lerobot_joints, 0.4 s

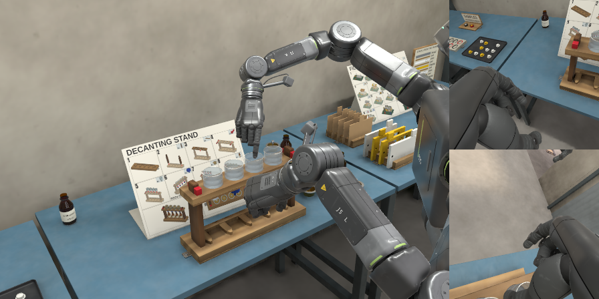R joints 122 28 -125 76 -24 62 111, 507 -90 324, 1 0 -100, -7 100 0, 43, tips 15 7 124, 15 87 125, 6 43 74, -10 40 66, -21 39 59. L joints 69 68 -44 121 81 -74 58, 439 233 344, 0 -43 -90, -100 -1 0, 26, tips 15 -18 124, 15 -76 126, 7 -44 74, -10 -40 66, -22 -39 59. Torso joints 339. Base. Camera 339 1061 910, 20 -87 -45, -98 -20 -4
{"right_j1.pos": 121.9, "right_j2.pos": 27.8, "right_j3.pos": -125.1, "right_j4.pos": 76.0, "right_j5.pos": -23.9, "right_j6.pos": 62.1, "right_j7.pos": 110.8, "right_grip.pos": 45, "right_thumb_x.pos": 14.8, "right_thumb_y.pos": 6.7, "right_thumb_z.pos": 124.3, "right_index_x.pos": 15.2, "right_index_y.pos": 86.8, "right_index_z.pos": 125.5, "right_middle_x.pos": 6.4, "right_middle_y.pos": 43.5, "right_middle_z.pos": 74.2, "right_ring_x.pos": -9.9, "right_ring_y.pos": 39.9, "right_ring_z.pos": 65.9, "right_little_x.pos": -21.4, "right_little_y.pos": 38.7, "right_little_z.pos": 59.4, "left_j1.pos": 68.5, "left_j2.pos": 68.4, "left_j3.pos": -44.0, "left_j4.pos": 120.6, "left_j5.pos": 80.9, "left_j6.pos": -74.3, "left_j7.pos": 57.9, "left_grip.pos": 28, "left_thumb_x.pos": 15.2, "left_thumb_y.pos": -18.3, "left_thumb_z.pos": 124.4, "left_index_x.pos": 14.6, "left_index_y.pos": -75.7, "left_index_z.pos": 125.7, "left_middle_x.pos": 6.6, "left_middle_y.pos": -43.7, "left_middle_z.pos": 73.8, "left_ring_x.pos": -9.7, "left_ring_y.pos": -40.3, "left_ring_z.pos": 66.2, "left_little_x.pos": -21.5, "left_little_y.pos": -38.7, "left_little_z.pos": 59.5, "t1.pos": 338.6, "forward.pos": 0.0, "left.pos": 0.0, "turn_left.pos": 0.0}

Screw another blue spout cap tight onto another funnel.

{"right_j1.pos": 125.7, "right_j2.pos": 42.6, "right_j3.pos": -125.9, "right_j4.pos": 85.4, "right_j5.pos": -33.5, "right_j6.pos": 59.4, "right_j7.pos": 110.6, "right_grip.pos": 20, "right_thumb_x.pos": 14.8, "right_thumb_y.pos": 23.3, "right_thumb_z.pos": 124.4, "right_index_x.pos": 15.2, "right_index_y.pos": 67.7, "right_index_z.pos": 125.5, "right_middle_x.pos": 6.4, "right_middle_y.pos": 43.8, "right_middle_z.pos": 73.9, "right_ring_x.pos": -9.9, "right_ring_y.pos": 39.9, "right_ring_z.pos": 65.8, "right_little_x.pos": -21.4, "right_little_y.pos": 38.5, "right_little_z.pos": 59.4, "left_j1.pos": 68.5, "left_j2.pos": 68.4, "left_j3.pos": -44.0, "left_j4.pos": 120.6, "left_j5.pos": 81.0, "left_j6.pos": -74.4, "left_j7.pos": 57.8, "left_grip.pos": 32, "left_thumb_x.pos": 15.2, "left_thumb_y.pos": -15.3, "left_thumb_z.pos": 124.4, "left_index_x.pos": 15.6, "left_index_y.pos": -78.6, "left_index_z.pos": 125.7, "left_middle_x.pos": 6.6, "left_middle_y.pos": -43.8, "left_middle_z.pos": 74.0, "left_ring_x.pos": -9.8, "left_ring_y.pos": -40.3, "left_ring_z.pos": 66.0, "left_little_x.pos": -21.1, "left_little_y.pos": -39.2, "left_little_z.pos": 59.1, "t1.pos": 338.4, "forward.pos": 0.0, "left.pos": 0.0, "turn_left.pos": 0.0}
